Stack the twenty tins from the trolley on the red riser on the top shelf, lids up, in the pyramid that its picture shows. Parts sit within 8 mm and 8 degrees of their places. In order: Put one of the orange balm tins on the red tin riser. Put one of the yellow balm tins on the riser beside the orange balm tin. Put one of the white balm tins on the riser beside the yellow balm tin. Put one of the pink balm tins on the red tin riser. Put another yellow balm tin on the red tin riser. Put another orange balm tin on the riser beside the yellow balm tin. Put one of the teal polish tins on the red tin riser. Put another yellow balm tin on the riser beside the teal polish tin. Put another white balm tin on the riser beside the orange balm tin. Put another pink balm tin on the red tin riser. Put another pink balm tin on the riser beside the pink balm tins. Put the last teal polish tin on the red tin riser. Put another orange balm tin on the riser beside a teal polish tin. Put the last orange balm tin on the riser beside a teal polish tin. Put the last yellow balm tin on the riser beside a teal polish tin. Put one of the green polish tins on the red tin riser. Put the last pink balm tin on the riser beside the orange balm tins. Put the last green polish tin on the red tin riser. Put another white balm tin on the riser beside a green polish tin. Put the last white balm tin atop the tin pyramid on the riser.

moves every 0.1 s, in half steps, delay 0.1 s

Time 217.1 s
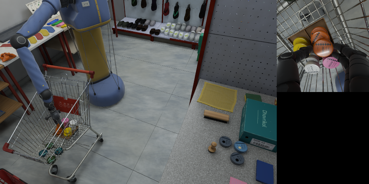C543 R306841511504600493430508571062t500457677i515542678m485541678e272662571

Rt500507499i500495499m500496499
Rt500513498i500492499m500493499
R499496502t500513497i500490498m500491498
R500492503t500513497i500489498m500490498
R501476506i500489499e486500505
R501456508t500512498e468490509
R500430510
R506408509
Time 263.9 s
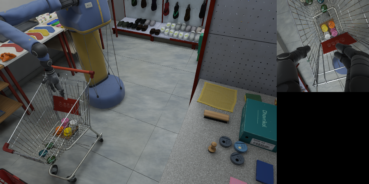C543 R336742511500600497423502564079t500448676i515550678m485549678e249625569

R444594471501436508500e522500487
R452602474501436508500e534498478
R462608477501436508500e552494467
R474616478504436508500e575496454
R486620485504440508500
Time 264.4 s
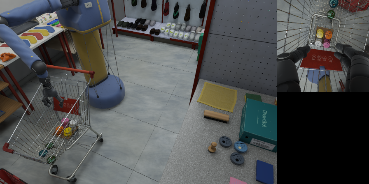C543 R322773503493600499400493504079t500448676i515550678m485550678e261624562

R496624489505442506500
R505622496504446505500
R513624502505452504500e618546453
R520624510503464502500e613560462
R524624511502476501500e609574472
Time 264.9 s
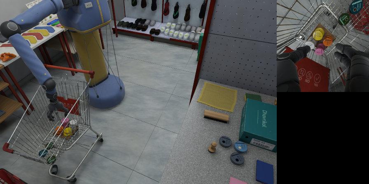C543 R322808502487599501409489459079t500448676i515550678m485550678e289633549

R520614510e586580485
R518598506497496498500
R512578504e542578501
R508556503e522564507
R502530504e511544506
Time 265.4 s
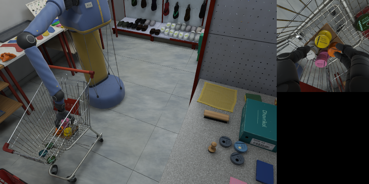C543 R326833502487599500412488455079t500448676i515550678m485550678e304651547

hold
R502496501
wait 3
R499496502
R497496500
hold
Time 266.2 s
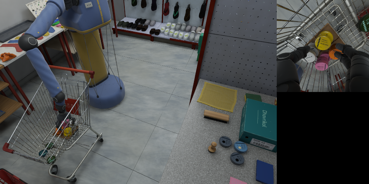C543 R326834502487599499412489455079t500448676i515550678m485550678e304652547

R497496500
hold
hold
R503510500500496500500e510528503
R505526496502494501500e514548508
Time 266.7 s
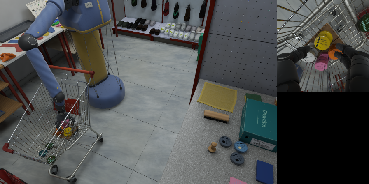C543 R325834502488599499412489455079t500448676i515550678m485550678e304654547

R505536496500494503500e517558510
R502536497499496502500e513554512
R500532497e512550511
R497524498e510542510
hold
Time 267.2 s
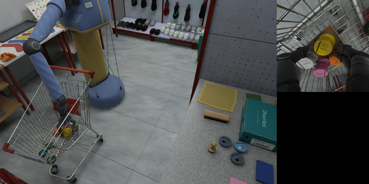C543 R326843500486599500414488451079t500448676i515550678m485550678e306663549

R500500503
R500496503
hold
Rt500504500i500496500m500496500
Rt500505500i500495500m500495500
Rt500505500i500495500
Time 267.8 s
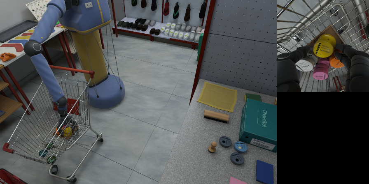C543 R326845500486599499414488451076t500450676i515548678m485548678e306665550

Rt500505500i500495500m500495500
Rt500505500i500495500m500495500
Rt500505500i500495500m500495500
Rt500505500i500495500m500495500
Rt500499500i500495500m500501500
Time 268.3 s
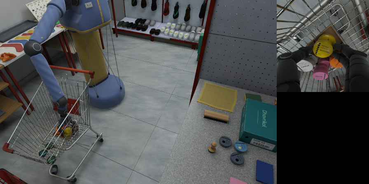C543 R326845500486599499414488451064t500456676i515542678m485542678e306665550

Rt500499500i500495500
Rt500503500i500499500m500498500
Rt500510498i500497499m500494499
Rt500514498i500494499m500490499
R500492503t500513498i500491499
R501478506i500490498m500489498
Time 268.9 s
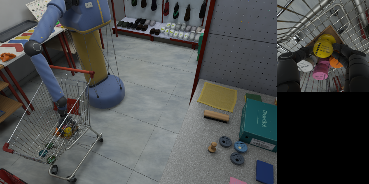C543 R326845500486599499414488451060t500458676i515539678m485542678e306665550

R500458507t500512498
R502434511e460466500
R500414513e442460504
R496394509
R489380504
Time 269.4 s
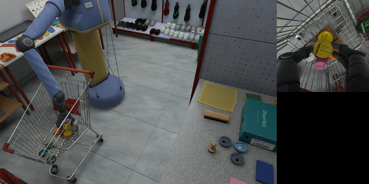C543 R326830502487599499414488451059t500458676i515539678m485541678e296657550

R484374498501506498500
R482372494501514498500
R481372496500526497500
R486370499496538495500
R492372507496546495500
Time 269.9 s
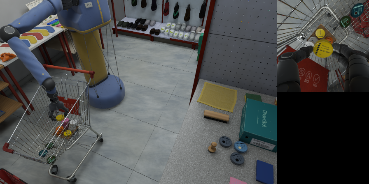C543 R322797501489599499408489463059t500458676i515539678m485541678e273639555

R502370511496552495500
R511374516496554492500
R519376522496556492500
R532378527499560492500
R544384531499562492500
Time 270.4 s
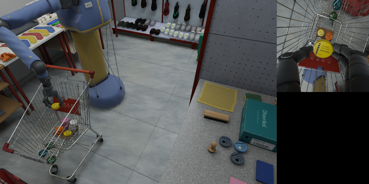C543 R325760506496600497401496517059t500458676i515539678m485541678e251630568

R556390532499562492500
R564396535502562491500
R570404537503562490500
R572410537503562490500
R565424534503554492500
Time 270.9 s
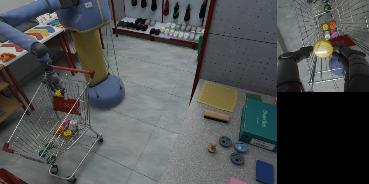C543 R342734514503600496426505567059t500458676i515539678m485541678e249627570

R557438528502544494500
R554444525502538494500
R562436531503544492500
R575424536504554491500
R581420538506554489500
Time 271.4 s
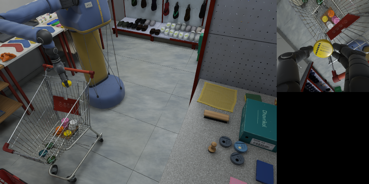C543 R356719520507600495457507590059t500458676i515539678m485541678e253626567

R581424538507552490500
R578428539506550492500
R584424538506548492500e547434478
R587420540506548492500e552432477
R598410546507554490500e561428476
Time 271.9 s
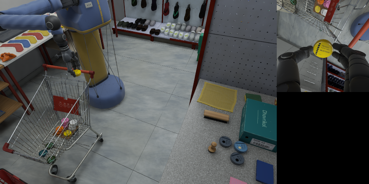C543 R379700529513599495503505600059t500458676i515539678m485541678e265616560

R600410547507550490500e565434476
R578434536506536495500e549442484
R549458524505522496500e530456493
R522478511e508480499
R504492505501502498500e499494502
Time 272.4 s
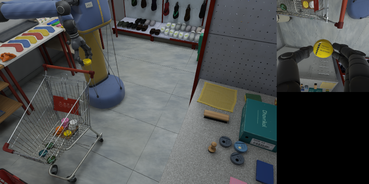C543 R397685536516599494532500595059t500458676i515539678m485541678e277602555

Re494506501
hold
hold
B501501501
B505504508
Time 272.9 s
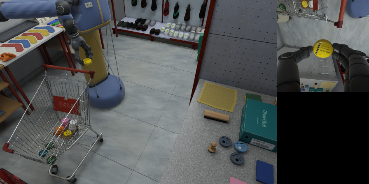C543 R397685536517598495532500595059t500458676i515539678m485541678e277601555

B513510519
B521517531
B527524542
B533530553
B539534562
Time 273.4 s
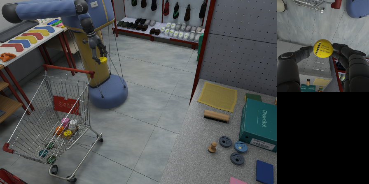C543 R438686541517598497520500598059t500458676i515539678m485541678e318601545

B544539569
B547542574
B549545578
B550546581
B549545579
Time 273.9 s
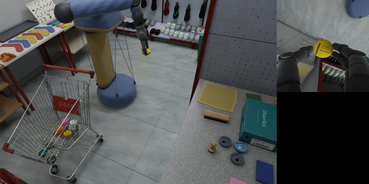C543 R521686571517599502493500600059t500458676i515539678m485541678e404601542

B548544578
B546542574
B543539569
B538534560
B533529553
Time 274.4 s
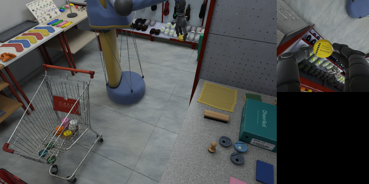C543 R591686619516599506467500594059t500458676i515539678m485541678e484601560

B527523543
B520517531
B513511519
hold
hold
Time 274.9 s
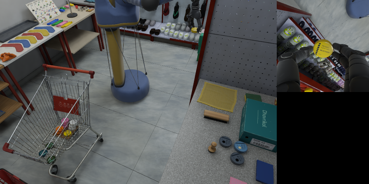C543 R613685642515599507458500591059t500458676i515539678m485541678e512601573

hold
hold
hold
hold
hold
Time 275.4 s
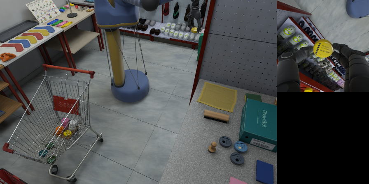C543 R613686642515599508458500591059t500458676i515539678m485541678e514601573

hold
R500494500
R521486498e513480510
R548476496500502500500e527458520
R572464491500504500500e539440532
